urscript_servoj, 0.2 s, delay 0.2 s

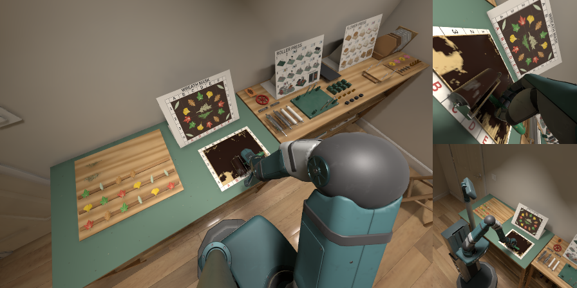R joints -61 35 132 -29 -34, 294 414 60, 38 -1 -93, 4 100 0, 10, tips 16 33 124, 24 58 125, 7 58 125. Torso joints 653. Base. Head 58 60. Camera -24 230 788, 27 42 -87, 85 -53 0
servoj([-1.0694, 0.6077, 2.2967, -0.5049, -0.5963])
rq_move(228)
set_thumb([0.016, 0.033, 0.124])
set_index([0.024, 0.058, 0.125])
set_middle([0.007, 0.058, 0.125])
set_torso([0.653])
set_base([0.000, 0.000, 0.0000])
set_head([1.0120, 1.0467])

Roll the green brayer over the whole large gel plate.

servoj([-1.2662, 0.5902, 2.3697, -0.4929, -0.3411])
rq_move(255)
set_thumb([0.018, 0.055, 0.116])
set_index([0.022, 0.046, 0.121])
set_middle([0.006, 0.047, 0.120])
set_base([0.000, 0.000, -0.0005])
set_head([1.0104, 1.0469])
